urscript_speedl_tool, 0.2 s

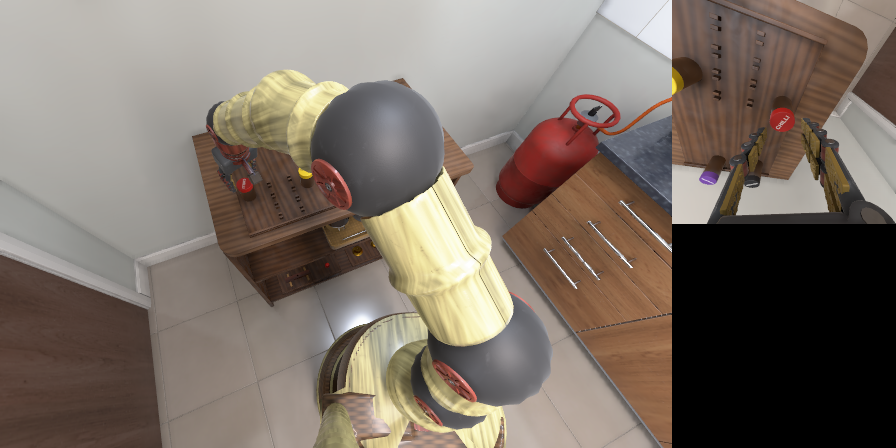R -269 661 506, -24 94 26, -74 0 -67, 56. Camera 1535, 0 88 47, 100 0 0

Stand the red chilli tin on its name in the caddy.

speedl(in_tool([0.023, -0.011, 0.070, 0.04, -0.02, 0.03]), a=5)
rq_move(147)
